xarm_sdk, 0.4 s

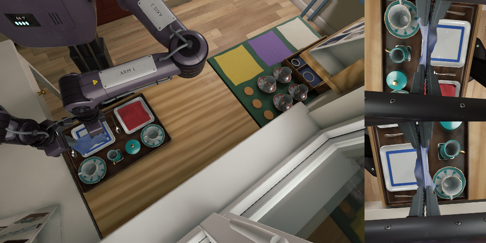R 405 -42 211, -7 18 -98, 93 36 0, 3. L 374 37 210, 7 -18 -98, -94 -35 0, 3. Base. Camera 627 249 886, -32 18 -93, 21 97 12
right.set_servo_cartesian([404.8, -42.4, 210.9, 179.9, -11.1, 110.9])
right.set_gripper_position(25)
left.set_servo_cartesian([373.9, 37.4, 210.4, 180.0, -11.0, -69.4])
left.set_gripper_position(22)
base.move(0.0, 0.0, 0.0)

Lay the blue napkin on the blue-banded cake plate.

right.set_servo_cartesian([407.9, -42.9, 187.9, 179.9, -11.2, 110.9])
right.set_gripper_position(43)
left.set_servo_cartesian([377.8, 36.5, 187.4, 180.0, -11.0, -69.4])
left.set_gripper_position(0)
base.move(-0.1, 0.2, 0.0)
